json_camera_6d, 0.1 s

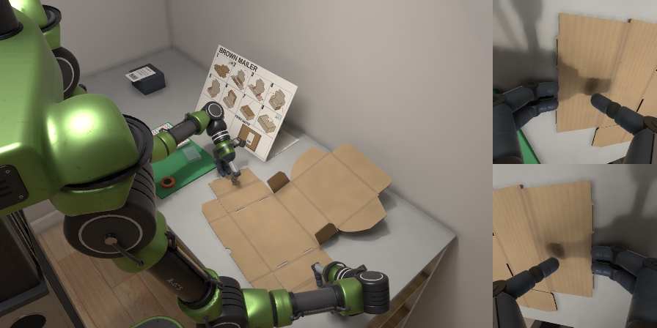R 214 356 1137, -14 56 82, 50 75 -43, 39, tips 0 -28 129, 12 28 131, -12 28 131. L -57 52 1464, 13 86 49, 50 37 -78, 39, tips 0 29 129, 12 -28 130, -12 -28 130. Base. Camera 1839, 0 -73 -68
{"right": {"position": [0.214, 0.356, 1.137], "rotation": [0.855, -0.352, 0.380, 0.500, 0.753, -0.428], "gripper": 0.039, "thumb": [0.000, -0.028, 0.129], "index": [0.012, 0.028, 0.131], "middle": [-0.012, 0.028, 0.131]}, "left": {"position": [-0.057, 0.052, 1.464], "rotation": [0.855, -0.349, 0.384, 0.502, 0.370, -0.782], "gripper": 0.039, "thumb": [0.000, 0.029, 0.129], "index": [0.012, -0.028, 0.130], "middle": [-0.012, -0.028, 0.130]}, "base": [0.000, 0.000, 0.000]}

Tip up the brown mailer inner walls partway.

{"right": {"position": [0.212, 0.353, 1.138], "rotation": [0.855, -0.352, 0.381, 0.500, 0.753, -0.427], "gripper": 0.039, "thumb": [0.000, -0.029, 0.129], "index": [0.012, 0.028, 0.131], "middle": [-0.012, 0.027, 0.130]}, "left": {"position": [-0.055, 0.054, 1.461], "rotation": [0.855, -0.348, 0.385, 0.502, 0.368, -0.783], "gripper": 0.040, "thumb": [0.000, 0.029, 0.129], "index": [0.012, -0.028, 0.130], "middle": [-0.012, -0.029, 0.131]}, "base": [0.000, 0.000, 0.000]}
